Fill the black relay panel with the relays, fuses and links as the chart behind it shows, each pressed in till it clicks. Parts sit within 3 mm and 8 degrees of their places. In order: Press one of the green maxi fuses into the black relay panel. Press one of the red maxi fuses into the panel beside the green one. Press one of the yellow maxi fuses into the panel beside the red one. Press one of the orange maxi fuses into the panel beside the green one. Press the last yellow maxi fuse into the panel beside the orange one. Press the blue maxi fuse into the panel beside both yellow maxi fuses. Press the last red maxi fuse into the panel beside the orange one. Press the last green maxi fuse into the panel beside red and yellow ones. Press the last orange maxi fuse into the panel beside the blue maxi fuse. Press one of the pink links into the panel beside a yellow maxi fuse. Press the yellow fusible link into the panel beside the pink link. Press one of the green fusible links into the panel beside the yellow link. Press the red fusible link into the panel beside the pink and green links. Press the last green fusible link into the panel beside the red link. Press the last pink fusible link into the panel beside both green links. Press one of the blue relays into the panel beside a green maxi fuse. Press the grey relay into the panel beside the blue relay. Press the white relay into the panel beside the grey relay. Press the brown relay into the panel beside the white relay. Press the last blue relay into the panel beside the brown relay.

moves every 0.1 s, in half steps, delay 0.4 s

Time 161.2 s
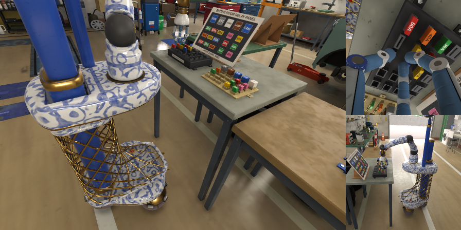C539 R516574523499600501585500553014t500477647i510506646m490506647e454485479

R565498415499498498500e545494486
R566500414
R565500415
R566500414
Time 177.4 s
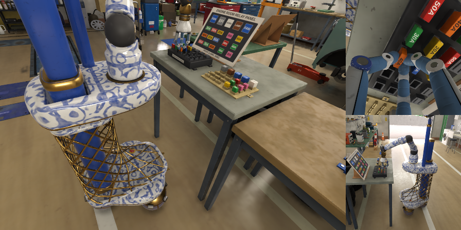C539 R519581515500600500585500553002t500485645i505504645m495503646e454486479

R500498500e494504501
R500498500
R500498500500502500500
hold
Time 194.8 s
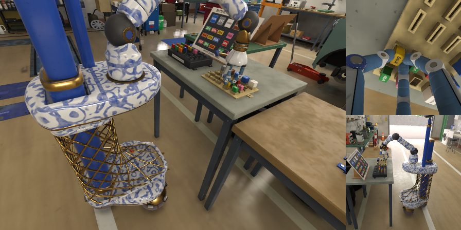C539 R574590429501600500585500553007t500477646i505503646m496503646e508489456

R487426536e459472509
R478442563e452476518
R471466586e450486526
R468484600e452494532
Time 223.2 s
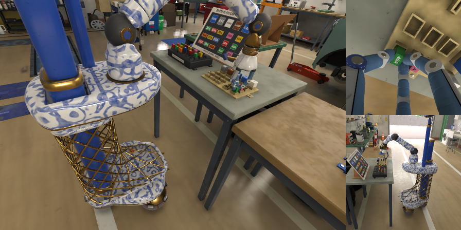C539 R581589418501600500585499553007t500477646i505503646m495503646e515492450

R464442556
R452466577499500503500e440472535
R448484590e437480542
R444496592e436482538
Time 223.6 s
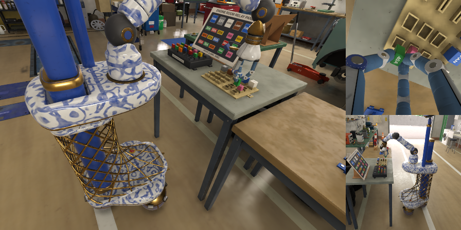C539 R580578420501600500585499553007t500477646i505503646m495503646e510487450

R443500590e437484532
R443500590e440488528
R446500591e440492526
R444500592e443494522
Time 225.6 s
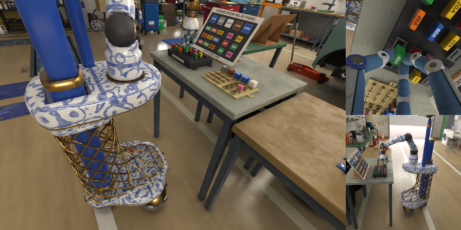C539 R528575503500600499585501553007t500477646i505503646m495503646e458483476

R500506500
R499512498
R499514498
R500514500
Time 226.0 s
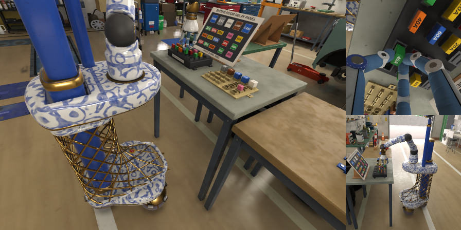C539 R527577503500600500585500553007t500477646i505503646m495503646e459483476

R500518500
R500520500m532481469
R500522500
R500526500
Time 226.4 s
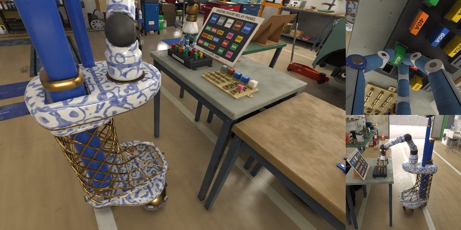C539 R527580503500600500585500553007t500477646i505503646m495503646e459484477

hold
hold
R500506500i468481470
R500498500
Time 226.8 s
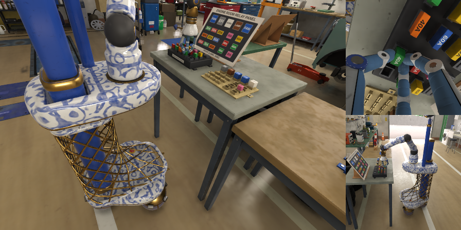C539 R527583503499600500585500553006t500478646i505503646m495503646e460485478

R500498500
hold
hold
R500498500t500523488i473484477m527484476
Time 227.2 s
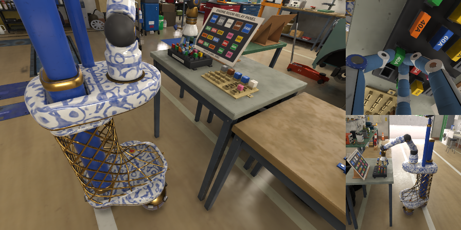C539 R527582503499600500585501553007t500478646i505503646m495503646e460485478

R501496502t500517493i480488485m521487485
Rt500512495i485491489m516490489
Rt500510496i488493492m513492492
Rt500508497i490494494m510494494
Rt500507498i492495496m508495495
Rt500499500i501500500m499500500
Rt500499500
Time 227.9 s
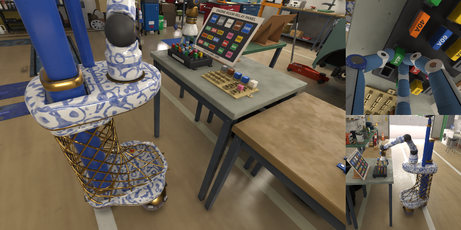C539 R528582504500600500585500553009t500476647i506503647m495503647e460484478

Rt500499500i501500500m499500500
Rt500498500i501501500m499500500
hold
Rm499500500
Rt500499500i501500500m499500500
R502500499
Ri501500500m499500500
R500500500
hold
Rm499501500
hold
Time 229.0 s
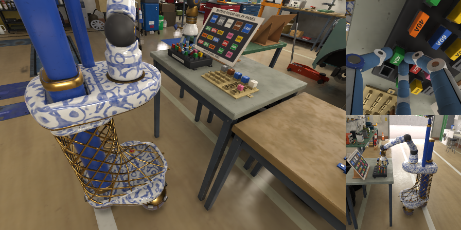C539 R528582504500600500585500553015t500472647i508505647m492505648e460484478

R500496500
R500484500t500499500
R502472496e493492493
R513466480e500488488
R529466463e513484483
R544476442e527484483
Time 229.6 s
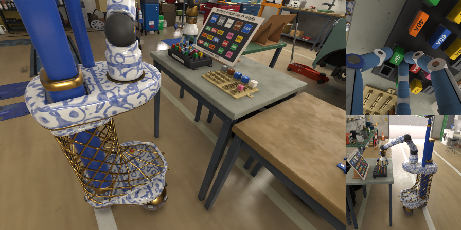C539 R528581504500600500585500553017t500472647i509505647m491506648e460484478

R553488427500498500500e537488484
R559496418e547492485
R564498413e551496484
R565500412e556500484
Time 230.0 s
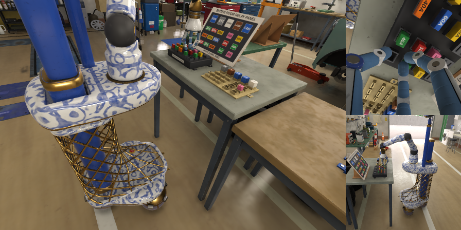C539 R532574498500600500585500553018t500471647i509505647m491506648e460482475

R565500415e558502483
R565500412e559504482
R565500412e561508481
R565500415e562510478
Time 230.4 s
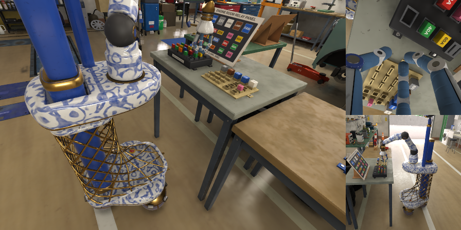C539 R546573480500600500584500554018t500471647i509505647m491506648e470480471

R565500412e564514474
R565500412e565516471
R564500413e565518469
R565500412e566522466
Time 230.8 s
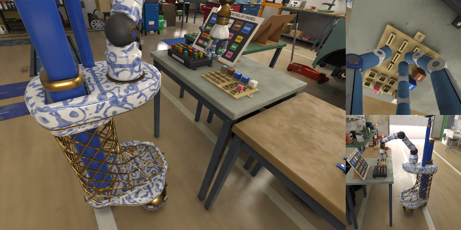C539 R558573463499600500584501554018t500471647i509505647m491506648e484481467

R565504415501500497500e565526461
R559516421e563530461
R551528430e558534464
R537542451e546534476
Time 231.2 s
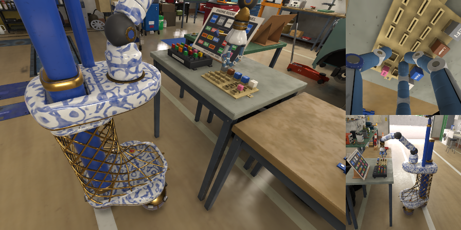C539 R575573442499600500584501554018t500471647i509505647m491506648e499484461

R522552472e531530490
R507550489
R501540497
R500530500
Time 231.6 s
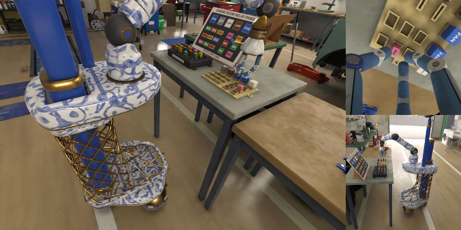C539 R586577427499600500584500554018t500471647i509505647m491506648e513491452

R500522500
R500512500
hold
hold
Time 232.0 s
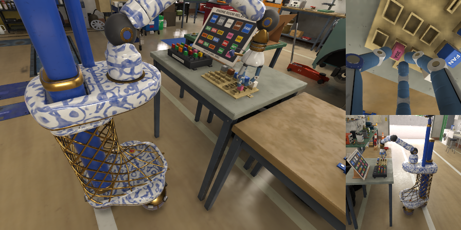C539 R589588423500600500584500554018t500471647i509505647m491506648e518497451

hold
Rt500507499i495497499m506496499
R498500501
Rt500507499
Rt500506498i493496496m508495495
Rt500516493i480488485m521488484
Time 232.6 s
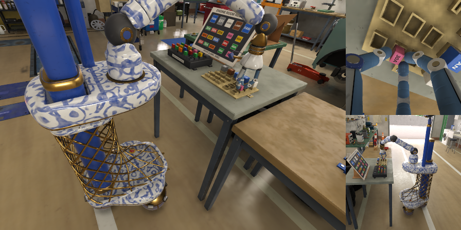C539 R589590423500600500584500554018t500471647i509505647m491506648e519498451

R497500499t500526486i470483472m531482471
Rt500528484i467482469m532481468
R500496500t500528484i468482469m532481468
R500488500t500528485i468482470m532481469
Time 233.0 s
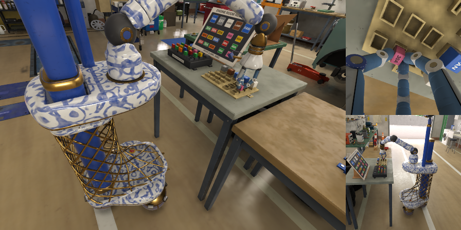C539 R589590423500600500584500554011t500475647i507504647m494504648e519498451

R500476500
R500460500
R499446503m532481469
R490432514e474472507
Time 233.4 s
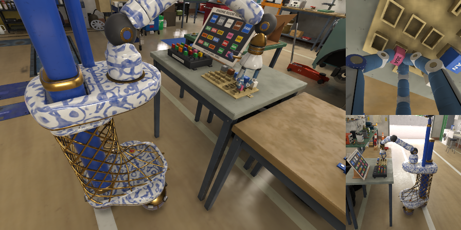C539 R589590423500600500584500554007t500477646i505503646m495503646e519497451

R476424529e460466516
R460440553
R446464572
R438482581
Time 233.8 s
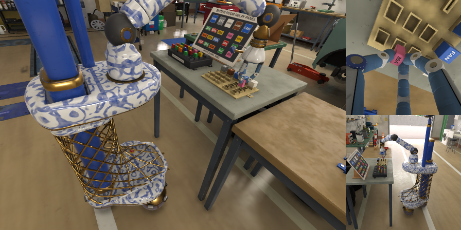C539 R589582423501600500584499554007t500477646i505503646m495503646e516494450

R434494584499500503500e433476540
R433500585e435484539
R435500585e435484531
R437500584e436484526
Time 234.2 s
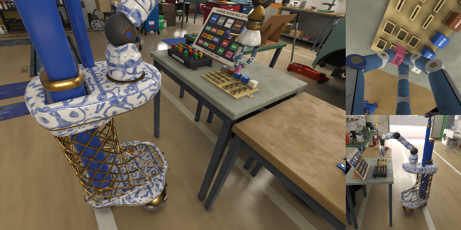C539 R580570434501600500584499554007t500477646i505503646m495503646e505485455

R435500585e438486522
R435500585e437490520
R434500584e441494518
R434500584e442496517
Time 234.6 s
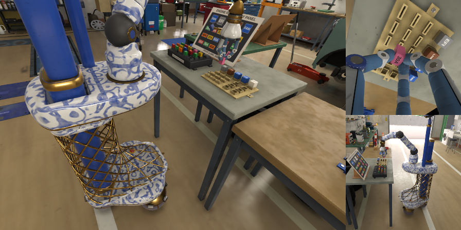C539 R566569452501600500584499554007t500477646i505503646m495503646e490480463

R436500583e446500515
R441506579
R446512572
R460522553
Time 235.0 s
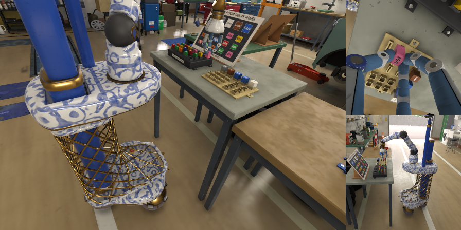C539 R551569471501600500584500554007t500477646i505503646m495503646e476478467

R475532535
R487534517
R496528505
R499514498
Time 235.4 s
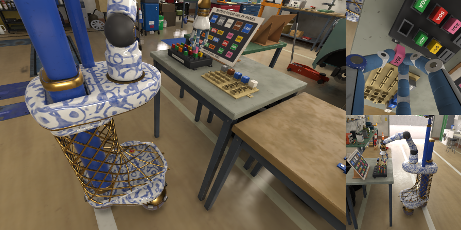C539 R538570488500600500584500554007t500477646i505503646m495503646e465478471

R499504498
R500500500500500500500
hold
R500500500
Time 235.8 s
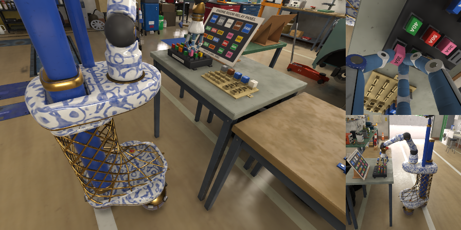C539 R534577493500600500584500554007t500477646i505503646m495503646e464481473

R500504500
R500508500
R500512500e502508511
R500514500e502510511
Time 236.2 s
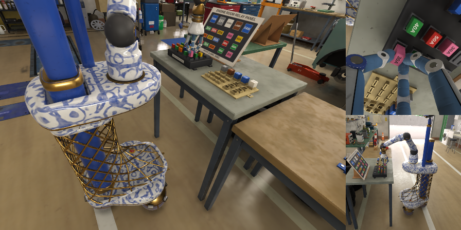C539 R534578493500600500584500554007t500477646i505503646m495503646e464481474

R500518500
R500520500
R498522501
R498524501
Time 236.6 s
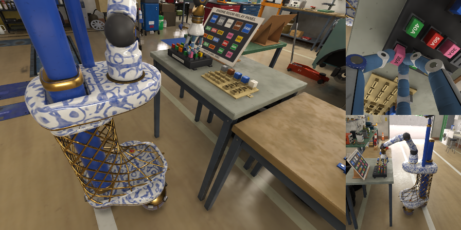C539 R534579493500600500584500554007t500477646i505503646m495503646e464482475

R500520500
hold
R500506500
R500498500
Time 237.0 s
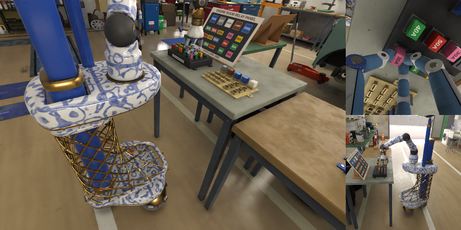C539 R534582493500600500584500554007t500478646i505503646m495503646e465483476

R500498500
R500498500
hold
hold
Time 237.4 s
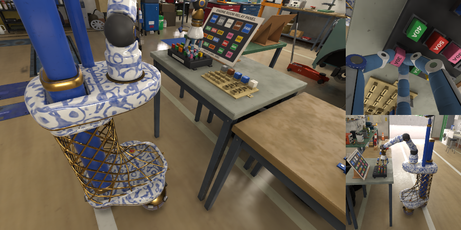C539 R534583493500600500584500554007t500478646i505503646m496503646e465483476

R501496502t500522490i473484478m527484477
R502496503t500516493i480488485m520488484
Rt500512495i485491490m515491489
Rt500510496i488493492m512493492
Rt500508497i490495494m510494494
Rt500507498i492496496m508495495
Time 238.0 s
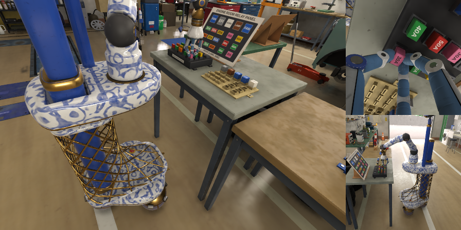C539 R534582493500600500584500554007t500477646i505503646m495503646e465483476

Rt500499500i501501500m499501500
Rt500499500
Rt500498500m499501500
Rt500498500i501501500m499501500
hold
Rt500498500m499501500
Ri501500500
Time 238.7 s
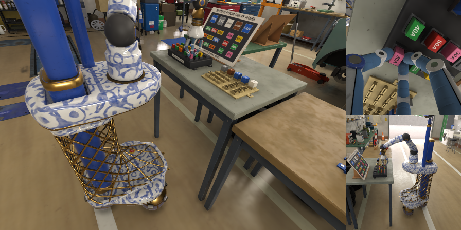C539 R534582493500600500584500554013t500473647i507504647m493504647e465483476

hold
Rt500498500
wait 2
Rt500498500
hold
R500496500
R502484499t500498500
R505472497
R517466489
R534466479t500498500e519496493
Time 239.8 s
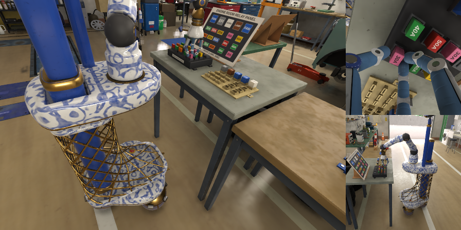C539 R534582493500600500584500554019t500468647i509505647m491505647e465483476

R556476465e538504497
R572488453e556512498
R580496447t500498500e566516496
R585498444e571520493
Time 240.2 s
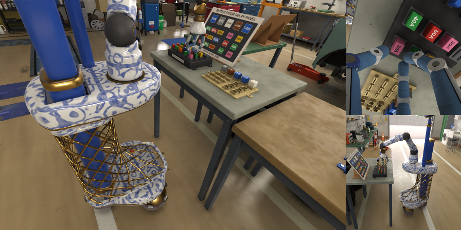C539 R537576492500600500584500554020t500466647i509505647m491505647e465481474

R588500445e574522489
R585502447t500498500e572524488
R585500444e572526483
R584500445e573528478
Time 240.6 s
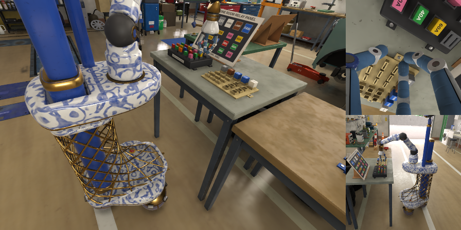C539 R553573481499600500584501554021t500464647i509505647m491505647e476483473

R585500444t500498500e573532473
R584502445e572536469
R580514447501502497500e569540466
R571526455t500498500e563542468
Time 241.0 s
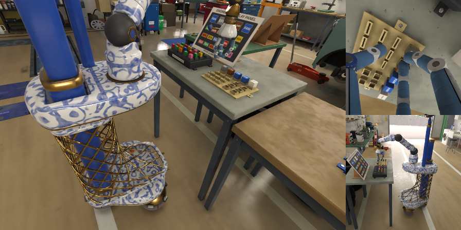C539 R570573471499600500584501554022t500462647i509505647m491505647e493489470

R549538469501500497500e546538479
R531546481
R514546492
R505540497
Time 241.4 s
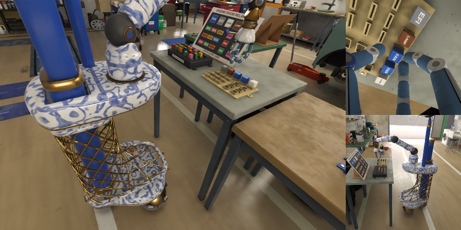C539 R590576458499600499585501553024t500460647i509505647m491505647e509497463

R500530500
R498520501
R498512501
hold
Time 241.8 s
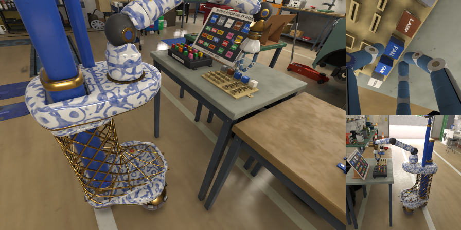C539 R596585455500600500585500553025t500459647i509505647m491505647e517504460

hold
hold
Rt500506500i495498500m505497500
hold
